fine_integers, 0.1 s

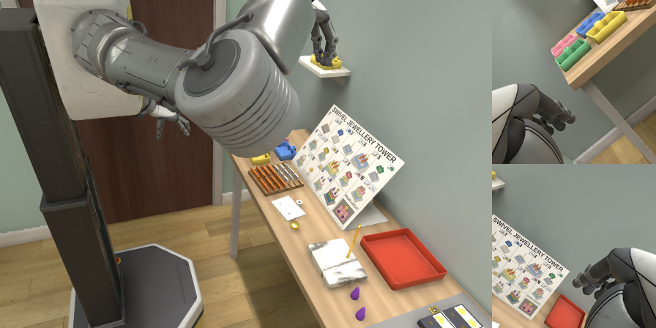R 432 -306 1347, 0 0 -100, 100 0 0, 104, tips 9 -10 133, 25 112 135, 7 113 135, -11 113 131. L 245 310 833, 13 5 -99, -99 5 -13, 104, tips 9 10 133, 25 -112 135, 7 -113 135, -11 -113 131. Base. Camera 101 -895 1550, 31 75 -58, 94 -33 6
43202,-30578,134681,-22204,-22202,-1,10370,876,-1000,13306,2490,11227,13491,653,11269,13534,-1140,11310,13134,24482,30969,83324,-20780,21782,-818,10370,877,991,13309,2490,-11246,13485,652,-11259,13531,-1135,-11321,13130,0,0,0

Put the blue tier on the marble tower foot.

43244,-30184,134518,-22080,-21981,-176,10370,877,-993,13308,2491,11221,13493,655,11266,13535,-1140,11305,13136,24563,30962,83303,-20792,21793,-795,10370,877,991,13309,2492,-11246,13484,652,-11256,13531,-1135,-11320,13130,19,-3,4
